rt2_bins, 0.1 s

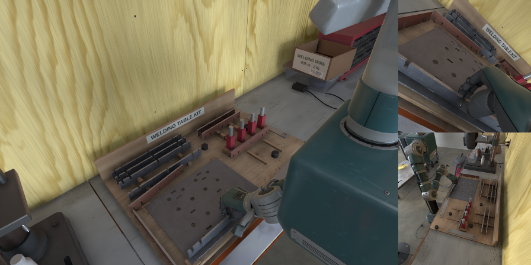R 299 -1 57, 13 -3 -99, 99 -6 13, 0, tips 15 38 124, 24 53 125, 6 53 125, -10 43 56, -22 42 51. Base. Camera 22 350 749, 58 -53 -62, -70 -71 -6

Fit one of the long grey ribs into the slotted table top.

0 128 128 129 128 128 128 255 126 121 130 129 132 130 128 130 130 128 128 128 128 128 128 128 128 128
